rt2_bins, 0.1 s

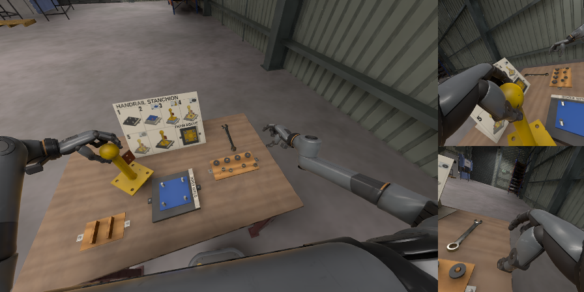R 608 -333 969, 38 37 -85, 92 -10 37, 46, tips 17 4 123, 27 90 124, 6 44 75, -13 40 67. L 509 326 1099, 8 -50 -86, -73 56 -39, 44, tips 15 -9 125, 26 -70 124, 6 -69 124, -14 -43 56. Base. Camera 128 -9 1524, 63 -9 -77, -14 -99 0

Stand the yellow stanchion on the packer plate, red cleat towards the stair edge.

0 128 128 128 128 128 128 132 128 128 128 128 128 128 128 128 128 128 128 128 120 112 129 129 128 109 179 128 128 128 128 128 128 128 128 128 128 128 128 128 128 128
